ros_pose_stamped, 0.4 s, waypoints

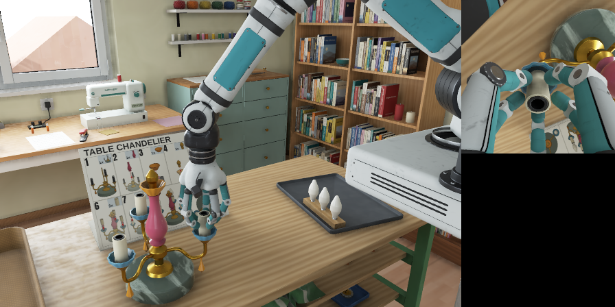R 390 421 178, 0 0 -100, 100 6 0, 35, tips 0 -25 146, 25 -8 146, 15 21 146, -15 20 146, -24 -8 147. Base. Camera -332 748 628, 82 -46 -34, -49 -87 -1
pose: {position: {x: 0.3901, y: 0.4211, z: 0.1780}, orientation: {x: -0.686, y: -0.728, z: -0.002, w: 0.000}}
gripper: {position: 0.0345}
thumb: {thumb_x: 0.0000, thumb_y: -0.0252, thumb_z: 0.1459}
index: {index_x: 0.0246, index_y: -0.0082, index_z: 0.1462}
middle: {middle_x: 0.0148, middle_y: 0.0206, middle_z: 0.1464}
ring: {ring_x: -0.0148, ring_y: 0.0204, ring_z: 0.1462}
little: {little_x: -0.0242, little_y: -0.0077, little_z: 0.1465}
base: {forward: 0.0000, left: 0.0000, turn_left: 0.000}

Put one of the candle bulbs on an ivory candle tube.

pose: {position: {x: 0.3903, y: 0.4199, z: 0.1987}, orientation: {x: -0.683, y: -0.731, z: -0.001, w: 0.000}}
gripper: {position: 0.0472}
thumb: {thumb_x: 0.0000, thumb_y: -0.0312, thumb_z: 0.1459}
index: {index_x: 0.0296, index_y: -0.0093, index_z: 0.1462}
middle: {middle_x: 0.0189, middle_y: 0.0258, middle_z: 0.1464}
ring: {ring_x: -0.0188, ring_y: 0.0258, ring_z: 0.1462}
little: {little_x: -0.0302, little_y: -0.0097, little_z: 0.1465}
base: {forward: -0.0001, left: -0.0001, turn_left: 0.000}
